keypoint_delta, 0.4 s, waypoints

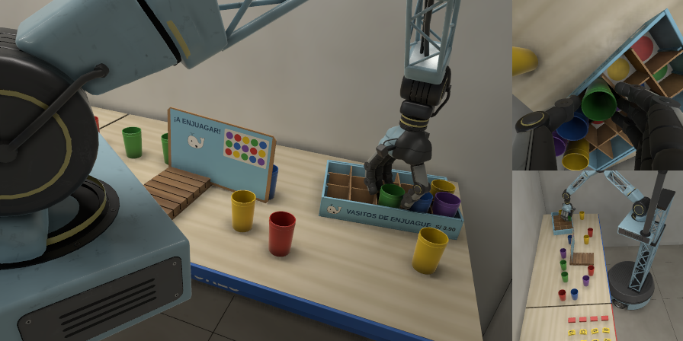R 370 497 817, -1 100 2, -51 -2 86, 63, tips 0 -42 176, 30 38 177, 0 44 178, -30 38 178. Base. Camera 584, 3 49 87, 100 -5 0

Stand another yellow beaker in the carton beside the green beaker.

R500480500498500504502500496t500498500i500503501m500498500r500502500 B500500500
